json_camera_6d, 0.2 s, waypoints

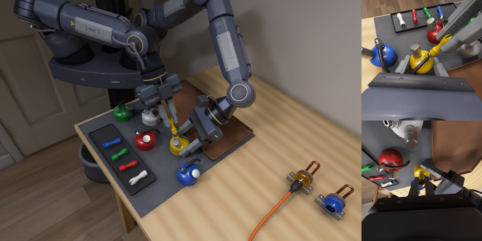R -29 0 653, 30 87 39, 84 -43 33, 14. L -1 68 679, -73 61 30, -30 -68 66, 59. Camera 545, 8 -71 -70
{"right": {"position": [-0.029, 0.000, 0.653], "rotation": [-0.461, -0.228, 0.857, 0.836, -0.434, 0.334], "gripper": 0.014}, "left": {"position": [-0.001, 0.068, 0.679], "rotation": [-0.615, -0.394, -0.683, -0.300, -0.685, 0.665], "gripper": 0.059}}

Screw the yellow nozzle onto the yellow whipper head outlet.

{"right": {"position": [-0.029, 0.001, 0.653], "rotation": [-0.003, -0.408, 0.913, 0.955, -0.273, -0.119], "gripper": 0.000}, "left": {"position": [-0.001, 0.068, 0.679], "rotation": [-0.615, -0.391, -0.684, -0.302, -0.685, 0.663], "gripper": 0.049}}
